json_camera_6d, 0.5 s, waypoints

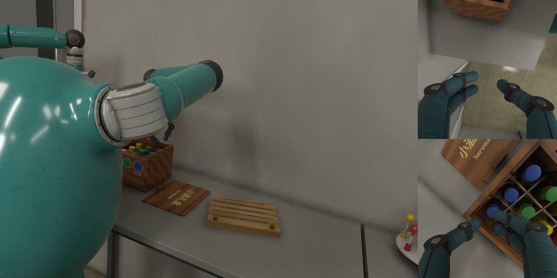R -191 -3 1190, 6 93 36, -94 18 -31, 19, tips 0 -19 145, 12 17 146, -12 17 146. L -524 -148 1186, -11 95 29, -30 25 -92, 28, tips 0 23 145, 12 -22 147, -12 -22 146. Base. Camera 541, 12 -95 -29
{"right": {"position": [-0.191, -0.003, 1.190], "rotation": [0.347, 0.317, -0.883, -0.936, 0.176, -0.305], "gripper": 0.019, "thumb": [0.000, -0.019, 0.145], "index": [0.012, 0.017, 0.146], "middle": [-0.012, 0.017, 0.146]}, "left": {"position": [-0.524, -0.148, 1.186], "rotation": [0.947, 0.186, -0.261, -0.302, 0.249, -0.920], "gripper": 0.028, "thumb": [0.000, 0.023, 0.145], "index": [0.012, -0.022, 0.147], "middle": [-0.012, -0.022, 0.146]}, "base": [0.000, 0.000, 0.000]}

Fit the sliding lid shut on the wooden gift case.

{"right": {"position": [-0.189, -0.013, 1.188], "rotation": [0.347, 0.316, -0.883, -0.936, 0.174, -0.306], "gripper": 0.020, "thumb": [0.000, -0.019, 0.146], "index": [0.012, 0.017, 0.146], "middle": [-0.012, 0.017, 0.146]}, "left": {"position": [-0.524, -0.147, 1.187], "rotation": [0.947, 0.187, -0.263, -0.304, 0.249, -0.919], "gripper": 0.028, "thumb": [0.000, 0.023, 0.145], "index": [0.012, -0.021, 0.147], "middle": [-0.012, -0.021, 0.146]}, "base": [0.000, 0.000, 0.000]}
